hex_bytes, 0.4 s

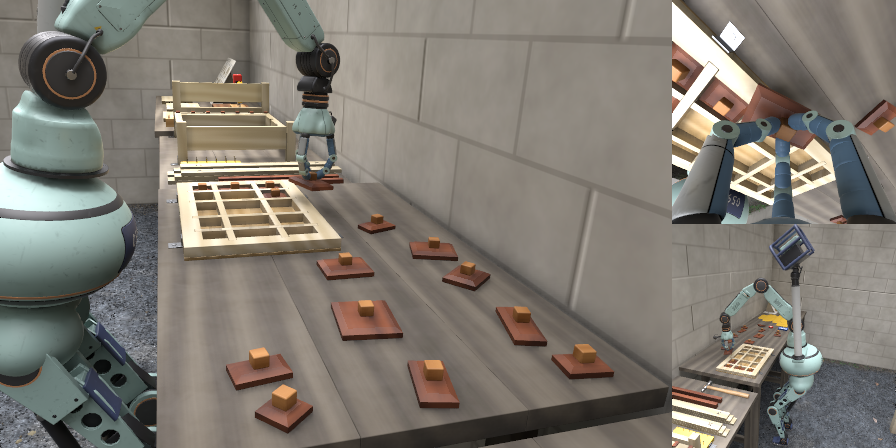R -44 301 1261, -3 100 -7, 57 -5 -82, 14, tips 0 -13 143, 14 6 144, -15 7 144. Base. Camera 388, 1 32 95, 100 -4 0

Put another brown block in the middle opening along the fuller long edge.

4DB8868917B2799B2CFFF800800800800800800800800800800800800
